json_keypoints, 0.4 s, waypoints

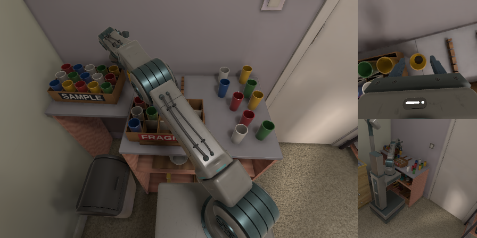R 725 394 112, 40 -7 -91, -20 -98 -1, 67. Base. Head 0 54. Camera -4 150 685, 58 0 -81, 0 -100 0
{"arm": {"points": [676.1, 403.1, 220.9, 733.3, 436.8, 111.9, 716.0, 351.5, 111.2]}, "base": [0.0, 0.0, 0.000], "head": [0.000, 0.950]}

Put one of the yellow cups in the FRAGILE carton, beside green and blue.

{"arm": {"points": [676.0, 403.1, 202.9, 733.2, 436.8, 93.9, 716.0, 351.5, 93.2]}, "base": [-0.1, 0.0, -0.001], "head": [0.005, 0.949]}
